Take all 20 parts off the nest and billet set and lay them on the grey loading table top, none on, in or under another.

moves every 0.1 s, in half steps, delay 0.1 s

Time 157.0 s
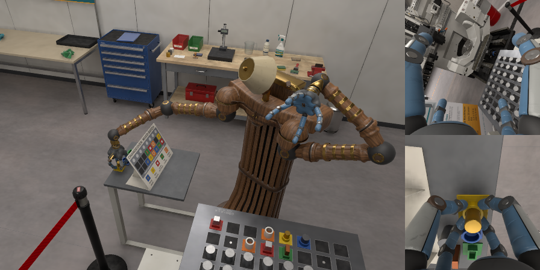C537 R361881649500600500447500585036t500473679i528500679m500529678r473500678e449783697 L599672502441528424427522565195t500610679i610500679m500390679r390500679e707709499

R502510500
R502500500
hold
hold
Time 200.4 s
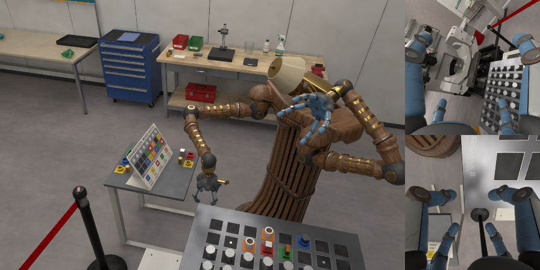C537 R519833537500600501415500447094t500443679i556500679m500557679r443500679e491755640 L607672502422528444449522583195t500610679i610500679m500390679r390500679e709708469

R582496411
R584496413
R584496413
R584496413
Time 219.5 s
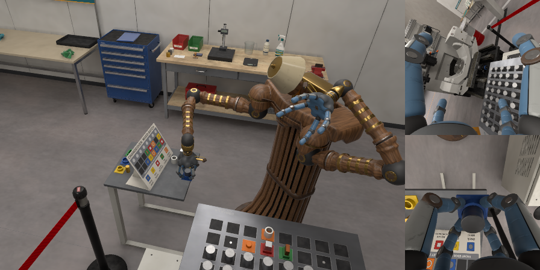C537 R487846599500600500416500446048t500467678i534500679m500534678r467500677e497758702 L606672503422528445449522583195t500610679i610500679m500390679r390500679e709708468

R490542616r524500488e549514591
R492542616
R492544614
R490546604
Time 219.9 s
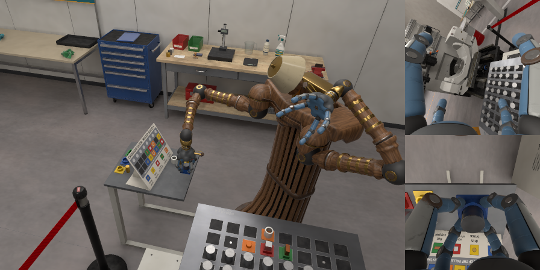C537 R484857625500600499416500446048t500466678i534500679m500534678r467500678e509762723 L606673503422528444449522583195t500610679i610500679m500390679r390500679e709708468

R493554588
R495562557
R500566530e513544508
R503562510
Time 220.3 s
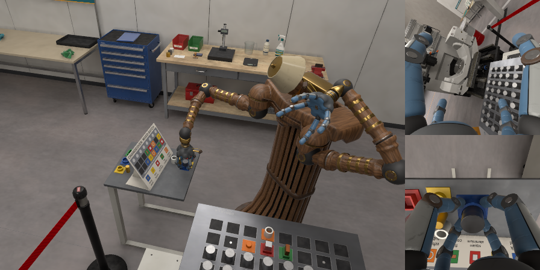C537 R482870644500600500416500446048t500467678i534500679m500534678r467500678e518766736 L607672503422528444449522583195t500610679i610500679m500390679r390500679e709708468

R502552502
R502538498
R504526500
R502510500
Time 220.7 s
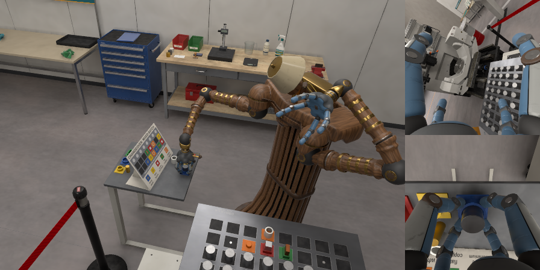C537 R482883645500600500416500446048t500466678i534500679m500534678r467500678e519775735 L606672503422528444449522583195t500610679i610500679m500390679r390500679e709708468

hold
hold
Ri470501484m504472485
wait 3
R504494498
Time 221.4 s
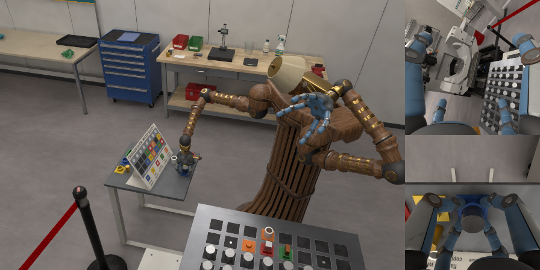C537 R482885645500600500416500446048t500467678i534500679m500534678r467500678e519776734 L606672503422528444449522583195t500610679i610500679m500390679r390500679e709708468

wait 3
R502500500t500510495i484500493m502485493r512500495
Rt500501500i499500500m500499500r501500500
Rt500499500i501500500m500501500r499500500
R502498500t500498500i501500500m500501500r499500500
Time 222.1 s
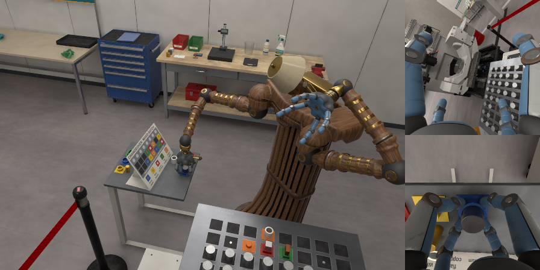C537 R482885645500600500416500446049t500466678i535500679m500535679r466500678e518776734 L607672503422528444449522583195t500610679i610500679m500390679r390500679e709708468

R502496500i501500499m500501499r498500499
R502492500t500498500i502500500m500501500
R502486502m500501500
R502478502i501500500
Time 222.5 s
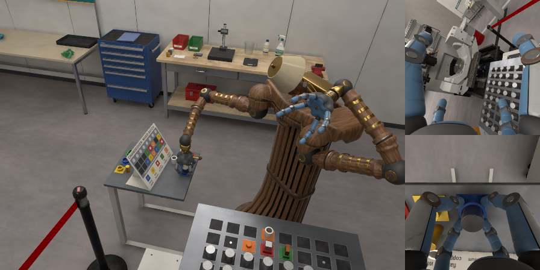C537 R482883645500600500416500446055t500463678i538500679m500537679r464500677e518775734 L606672503422528444449522583195t500610679i610500679m500390679r390500679e709708468

R502474500i501500500m500501500r500500501
R502474500m500501500r499500501
R502482500t500499500m500502500r499500501
Rr498500501
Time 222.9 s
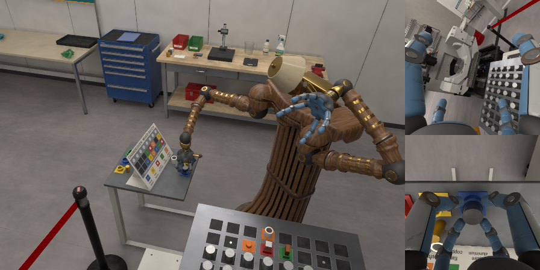C537 R482879645500600500416500446056t500462679i539500679m500538679r463500678e518772735 L607672503422528444449522583195t500610679i610500679m500390679r390500679e709708468

hold
hold
R502500500t500505500i494500500m500495500r505500500
Rt500511500i489500500m500489500r511500500
Rt500511500i488500500m500488500r512500500
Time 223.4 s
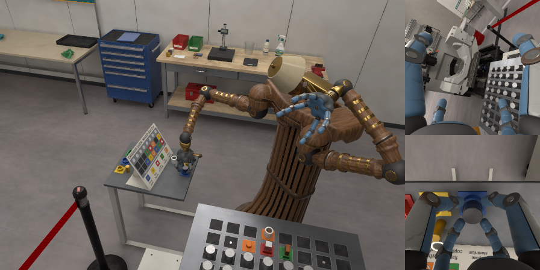C537 R482879645500600500416500446053t500464679i536500679m500537679r464500679e518772735 L606672503422528444449522583195t500610679i610500679m500390679r390500679e709708468

Rt500511500i488500500m500488500r512500500
Rt500502499i495500498m500496498r504500498
Rt500509494i485500491m500486491r515500491
Rt500516490i475500484m500475485r525500484
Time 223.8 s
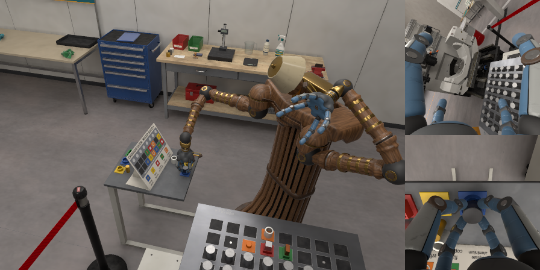C537 R482879645500600500416500447038t500472679i529500680m500530680r471500680e518771735 L607672503422528444449522583195t500610679i610500679m500390679r390500679e709708468

R502492500t500519489i471500482m500472483r529500482
R502476500
R500462502i472501484r528500484e503484506
R488452503e500476504
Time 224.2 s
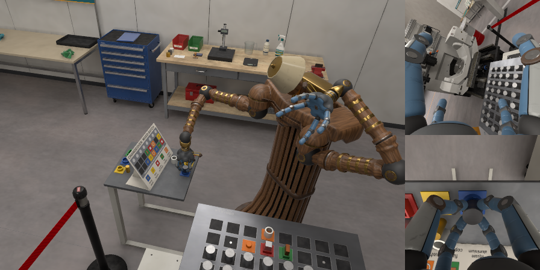C537 R482876645500600500416500446036t500473678i527499678m500528678r472500678e518771735 L606672503422528444449522583195t500610679i610500679m500390679r390500679e709708468

R475446507e498476500
R455462512e493480495
R441486513
R439508513
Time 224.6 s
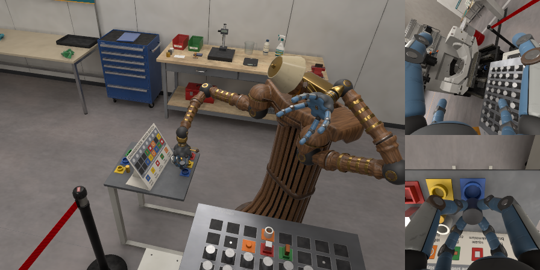C537 R474868646500600500416500446036t500473678i527499678m500528678r472500678e518766736 L607672503422528444449522583195t500610679i610500679m500390679r390500679e709708468

R449522512
R471534508
R492540503
R502536500
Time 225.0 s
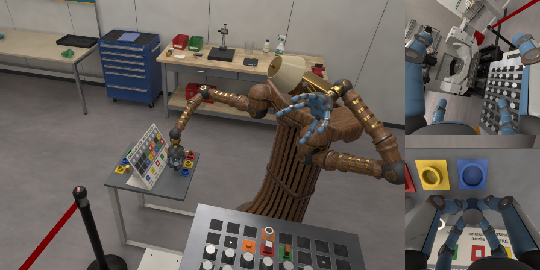C537 R465875648501600500416500446036t500473678i527499678m500528678r472500678e516769733 L606672503422528444449522583195t500610679i610500679m500390679r390500679e709708468

R502524500
R504510500
hold
hold
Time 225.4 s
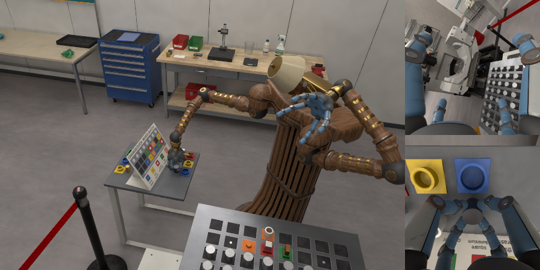C537 R465881648500600500416500446036t500473678i527499678m500528678r472500678e516772732 L606672503422528444449522583195t500610679i610500679m500390679r390500679e709708468

R502500500t500513493i478501488m500479489r521500489
Rt500505498i492500497m500493497r508500497
Rt500499500i501500500m500501500r499500500
R502498500t500499500i501500500m500501500r499500500
R502496500t500498500i502500500m500501500r499500500
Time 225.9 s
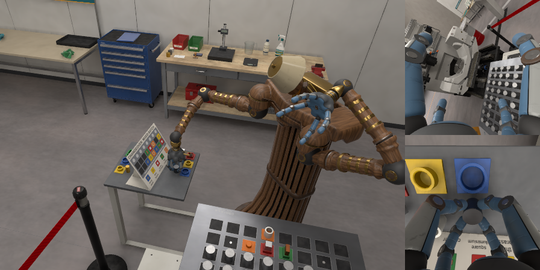C537 R465881648500600500416500446039t500472678i529499679m500530678r470500679e516772731 L607672503422528444449522583195t500610679i610500679m500390679r390500679e709708468

R502492500t500498500i502500500m500502500r499500500
R502478502t500494500i507500500m500505500r494500500
R504458500t500488500i512500500m500511500r487500499e500486502
R506434485t500484501i516501500m500516501r483500500
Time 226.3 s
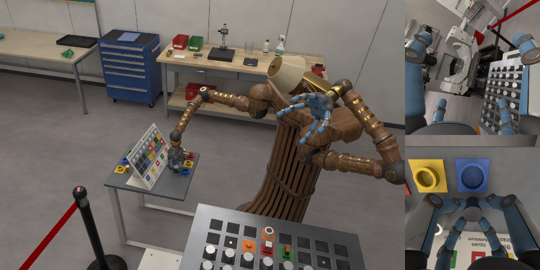C537 R465877648500600500416500447048t500467678i533499679m500534678r467500679e516771732 L606672503422528444449522583195t500610679i610500679m500390679r390500679e709708468

R510420467t500482500i518501500m500519500r482500500
R522424435t500485500i516500500m500516500r485500500
R531436406i511500500r490500500
R535448389
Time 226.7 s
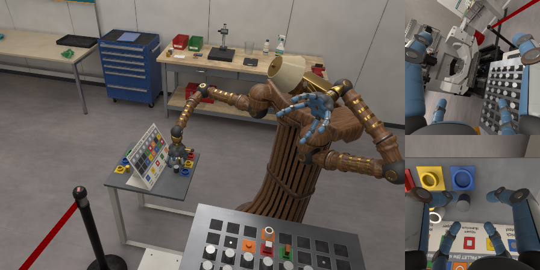C537 R468862638499600500415499447089t500446678i553500679m500554679r446500678e513763730 L607672503422528444449522583195t500610679i610500679m500390679r390500679e709708468

R536452385e451490425
R537454387
R537454389
R539454389
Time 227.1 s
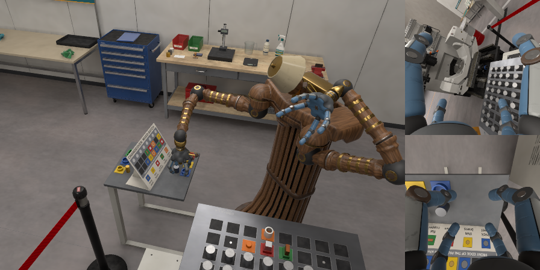C537 R476851613500600500415500447094t500443678i557500679m500557679r443500678e503760714 L606672503422528444449522583195t500610679i610500679m500390679r390500679e709708468

R539454389
R547460392
R556464395
R566468399
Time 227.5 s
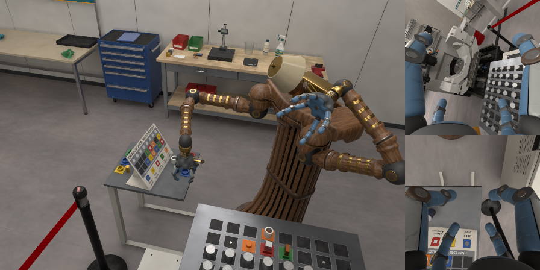C537 R486842588500600500415500447094t500443678i557500679m500557679r443500678e494755693 L607672503422528444449522583195t500610679i610500679m500390679r390500679e709708468

R573470401
R579476406e486502401
R584480411
R590482414
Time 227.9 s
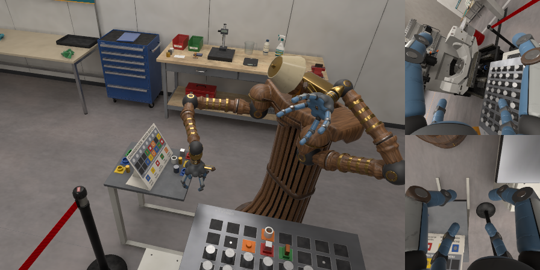C537 R502837567500600501415500447094t500443678i557500679m500557679r443500678e490753672 L607673503422528444449522583195t500610679i610500679m500390679r390500679e709708468

R593484418
R597490422
R598492424
R600492427
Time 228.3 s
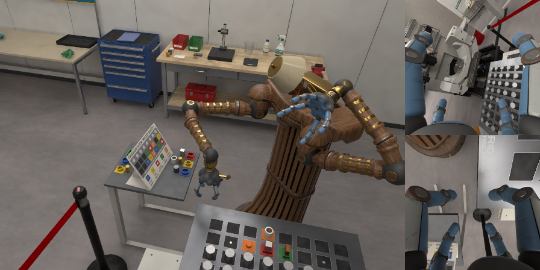C537 R523834548499600501415500447094t500443678i557500679m500557679r443500678e490752649 L607672502422528444449522583195t500610679i610500679m500390679r390500679e709708468

R602494431
R607496433
R607496433
R607496433
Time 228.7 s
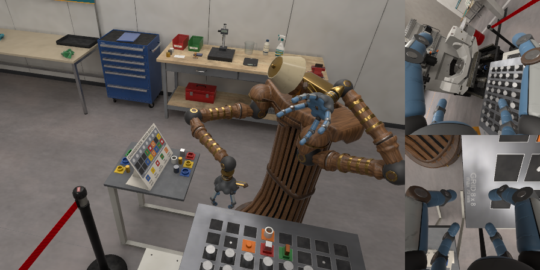C537 R545833532499600501415500447094t500443678i557500679m500557679r443500678e495752626 L607672503422528444449522583195t500610679i610500679m500390679r390500679e709708469

R607496435
R607498435e551514403
R605498435
R605496435
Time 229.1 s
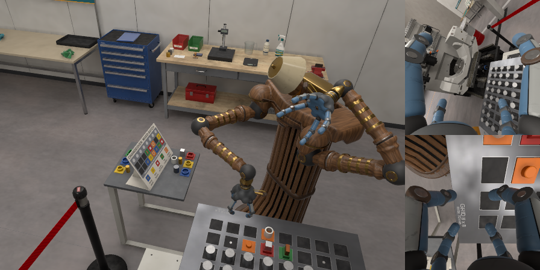C537 R569833517500600501415500447094t500443678i557500679m500557679r443500678e506753603 L607673502422528444449522583195t500610679i610500679m500390679r390500679e709708469

R605496435
R603502437
R596508442
R581516452
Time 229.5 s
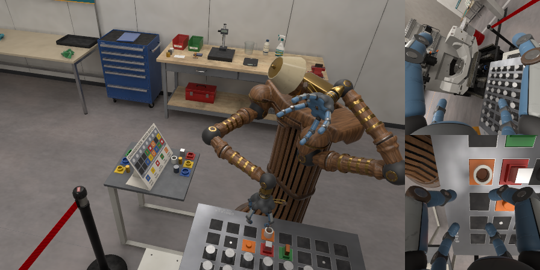C537 R591833502500600501415500447094t500443678i557500679m500557679r443500678e522754582 L607672502422528444449522583195t500610679i610500679m500390679r390500679e709708469

R562522462
R538526477
R519526490
R506518499
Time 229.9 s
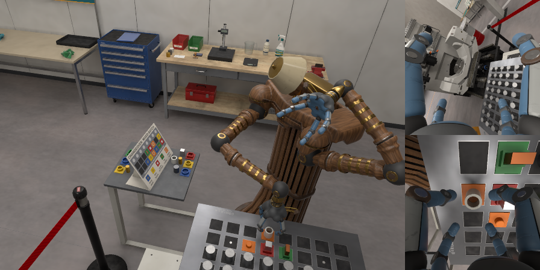C537 R603838495500600501415500447094t500443678i557500679m500557679r443500678e534757572 L607672502422528444449522583195t500610679i610500679m500390679r390500679e709707469

hold
hold
hold
hold
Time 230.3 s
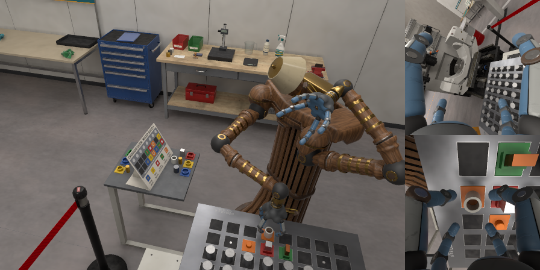C537 R604840494500600500416500447094t500443678i557500679m500557679r443500678e534758571 L607672503422528444449522583195t500610679i610500679m500390679r390500679e709707469

hold
hold
R500498504
hold
R500498504
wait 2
R500516502t500505500i495500500m500495500r505500500
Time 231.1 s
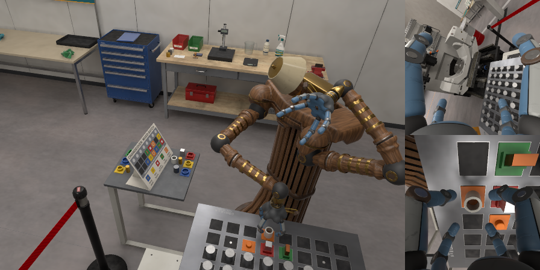C537 R604840495500600500416500446094t500443678i557500679m500557679r443500678e534758571 L607672503422528444449522583195t500610679i610500679m500390679r390500679e709707469

R502532502t500510500i489500500m500489500r510500500
R502540502t500511500i488500500m500488500r511500500
R502542502t500511500i488500500m500488500r511500500
R502536504t500511500i488500500m500488500r511500500
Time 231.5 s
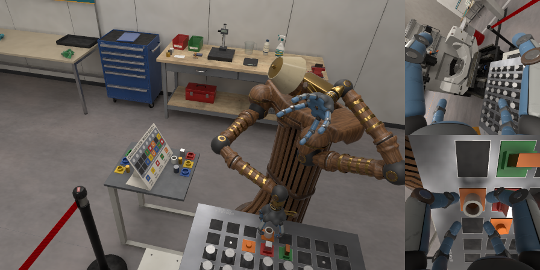C537 R604846494500600500416500447076t500453678i548500679m500548679r451500679e534761571 L607672503422528444449522583195t500610679i610500679m500390679r390500679e709707469

R502524504t500511500i488500500m500488500r511500500
R500512502t500511500i488500500m500488500r511500500
Rt500511500i488500500m500488500r512500500
Rt500510500i493500500m500493500r512500500
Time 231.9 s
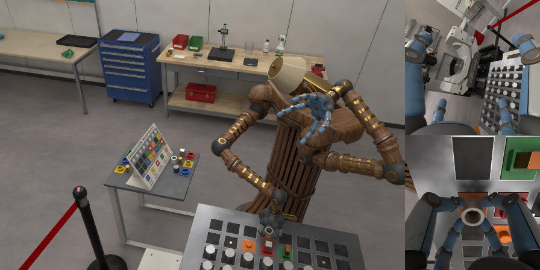C537 R604852494500600500416500446048t500467679i534500679m500534679r464500679e535764571 L607672503422528444449522583195t500610679i610500679m500390679r390500679e709707469

Rt500499500i499500500m500499500r505500500
R500498504t500505497i491500496m501491496r506500497
R500486504t500513493i479500490m500479490r517500491
R500468502t500517492i475500488m500476488r521500489
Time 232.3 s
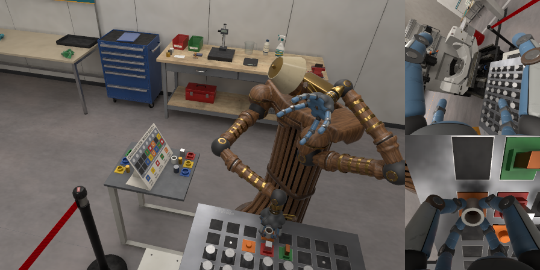C537 R604852494500600500416500446041t500470679i531500680m500530680r470500680e535764571 L607672503422528444449522583195t500610679i610500679m500390679r390500679e709707469

R498442504i476500488r521500489
R489426511
R459428531t500516492i476500487m501475487r522501488
R428442551t500517491i474499486m501474486r523501487
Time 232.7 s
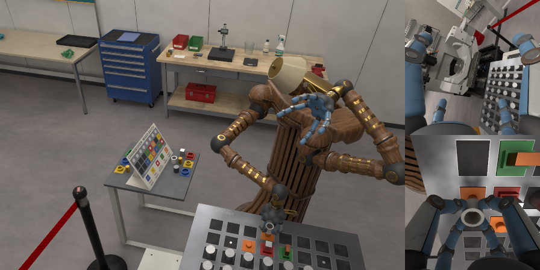C537 R603841495500600500416500446038t500471679i529500679m499529679r471500679e533758572 L607672502422528444449522583195t500610679i610500679m500390679r390500679e709707469

R405464562t500518491i473499485m501473485r525500486e424490572
R398482569t500520490i470500483m501470483r527500485e421498582
R398496571t500521489i468500482m500469482r528500484
R398500571502500500500
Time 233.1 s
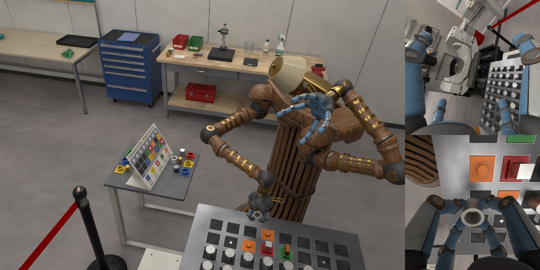C537 R584832507500600499416500446038t500471679i529500679m500529679r472500678e517754588 L606672503422528444449522583195t500610679i610500679m500390679r390500679e709707469

R398502571
R398500569
R398500571
R398500571
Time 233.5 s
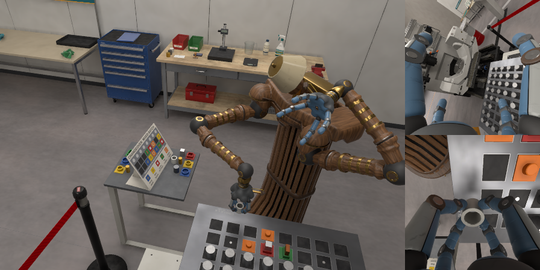C537 R561833522500600499416500446038t500471678i529500679m499529679r472500678e502753609 L607672503422528445449522583195t500610679i610500679m500390679r390500679e709707468

R398500571
R398500571
R398500571
R402502572
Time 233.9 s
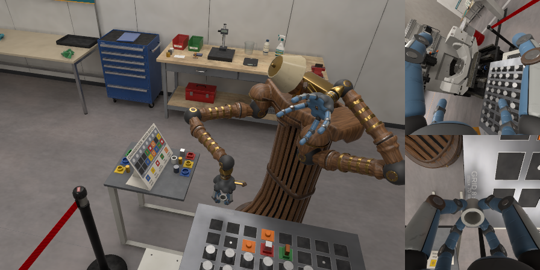C537 R538833537500600499416500446038t500471678i529500679m499529679r472500678e493752631 L607672503422528445449522583195t500610679i610500679m500390679r390500679e709707468

R402504574e485508594
R405506578
R407506580
R407506582
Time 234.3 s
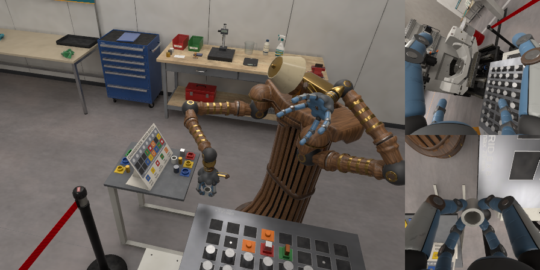C537 R516834553501600500416500446038t500471678i529500679m499529679r472500678e490753654 L607673503422528445449522583195t500610679i610500679m500390679r390500679e709708468

R410512586
R414516589
R418518591
R423518594
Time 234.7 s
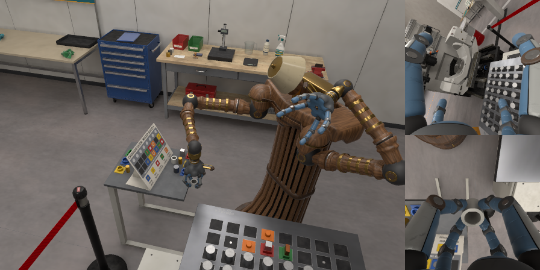C537 R496837571501600500416500446038t500471678i529500679m499529679r472500678e490753675 L607672503422528445449522583195t500610679i610500679m500390679r390500679e709708468

R429522597i469499481m502469482r529500483
R434526601
R442530604e527522585
R449534607e528524581
